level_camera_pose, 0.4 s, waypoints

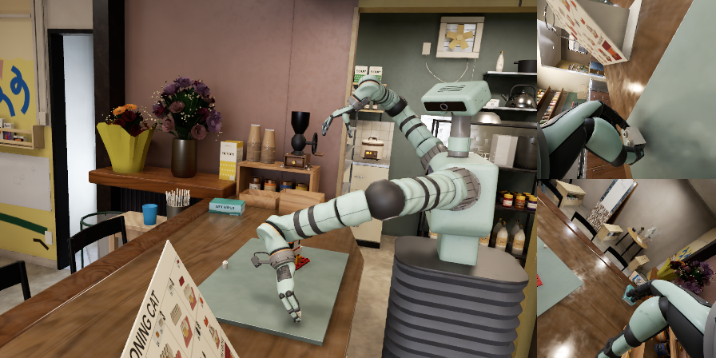R 264 105 1494, 0 100 0, -95 0 30, 81, tips 13 -10 103, 18 89 104, 3 90 105. L 99 490 869, 47 88 -4, 8 0 100, 16, tips 13 -19 104, 13 -58 105, 5 -36 62. Base. Camera 526, 1 19 98, 100 -6 0
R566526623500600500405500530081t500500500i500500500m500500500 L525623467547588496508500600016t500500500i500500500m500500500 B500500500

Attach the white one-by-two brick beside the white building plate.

R566526624500600500405500530081 L522610480545588486531500595001t503465486i505533485m500500496 B500499500
